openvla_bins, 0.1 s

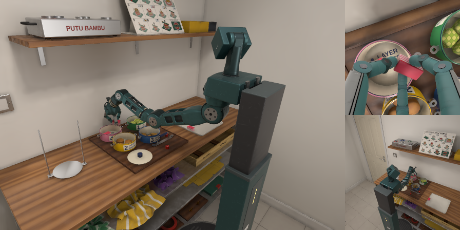R -383 40 1417, -8 70 71, 100 9 2, 26, tips 0 -19 152, 20 11 153, -18 11 153. Base. Camera 760, 4 -91 -42

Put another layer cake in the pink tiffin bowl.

123 129 127 129 128 127 19 128 128 128 128 128 128 128 128 128 128 128 128
